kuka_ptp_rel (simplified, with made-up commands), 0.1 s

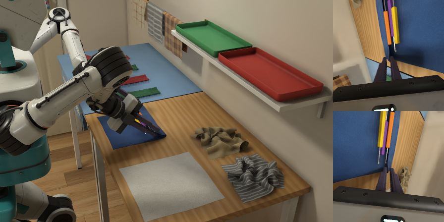R joints 125 13 -130 126 -129 66 37, 503 -70 816, 75 0 -66, 66 -1 75, 11. L joints 113 38 -121 133 -139 74 18, 503 147 816, 74 0 -67, -67 0 -74, 12. Torso joints 198. Base. Camera 96 -1138 1554, 34 80 -50, 92 -39 0

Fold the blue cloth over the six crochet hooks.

R: PTP_REL {A1 0.17, A2 0.18, A3 0.10, A4 -0.32, A5 0.36, A6 -0.28, A7 -0.58}
R: GRIP(28.9)
L: PTP_REL {A1 0.21, A2 0.07, A3 0.14, A4 -0.34, A5 0.40, A6 -0.25, A7 -0.42}
L: GRIP(29.1)
